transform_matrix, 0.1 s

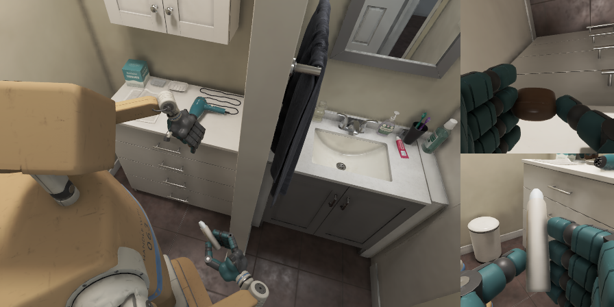R 321 19 821, -14 97 -19, 99 16 6, 20, tips 0 -24 179, 43 22 183, 14 22 183, -14 22 183, -43 22 183. L 427 482 949, 28 -10 -95, -55 80 -25, 43, tips 0 35 179, 43 -34 183, 14 -34 183, -14 -34 183, -43 -34 183. Camera 139 -339 1916, 34 53 -78, 87 -49 5
right matrix: -0.086 0.986 -0.143 0.321 0.181 0.156 0.971 0.019 0.980 0.058 -0.192 0.821; gripper: 0.020; thumb: 0.000 -0.024 0.179; index: 0.043 0.022 0.183; middle: 0.014 0.022 0.183; ring: -0.014 0.022 0.183; little: -0.043 0.022 0.183
left matrix: -0.785 -0.554 0.279 0.427 -0.598 0.795 -0.103 0.482 -0.165 -0.247 -0.955 0.949; gripper: 0.043; thumb: 0.000 0.035 0.179; index: 0.043 -0.034 0.183; middle: 0.014 -0.034 0.183; ring: -0.014 -0.034 0.183; little: -0.043 -0.034 0.183

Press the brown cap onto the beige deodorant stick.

right matrix: -0.015 0.990 -0.138 0.317 0.154 0.139 0.978 0.032 0.988 -0.007 -0.154 0.826; gripper: 0.006; thumb: 0.000 -0.003 0.171; index: 0.043 0.012 0.180; middle: 0.014 0.010 0.179; ring: -0.014 0.010 0.179; little: -0.043 0.012 0.180
left matrix: -0.829 -0.472 0.299 0.402 -0.544 0.805 -0.238 0.433 -0.128 -0.360 -0.924 0.947; gripper: 0.029; thumb: 0.000 0.012 0.172; index: 0.043 -0.023 0.180; middle: 0.014 -0.022 0.180; ring: -0.014 -0.022 0.180; little: -0.043 -0.023 0.180
